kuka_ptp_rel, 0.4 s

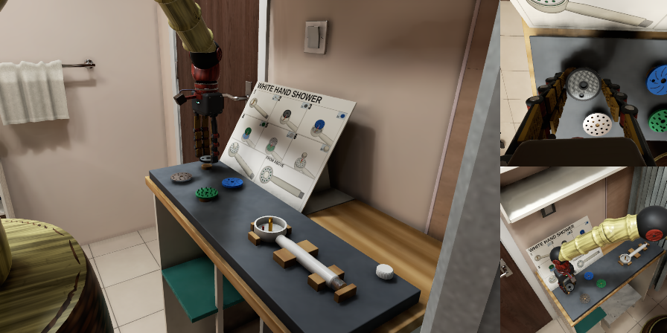R joints -38 45 19 63 0 53 38, 611 460 81, 0 0 -100, 1 -100 0, 55. Torso joints 271. Camera 134 -407 422, 55 75 -36, 81 -58 2

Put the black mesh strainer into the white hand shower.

PTP_REL {A1 5.47, A2 -11.72, A3 4.81, A4 12.50, A5 0.19, A6 -5.71, A7 -7.45}
GRIP(50.6)
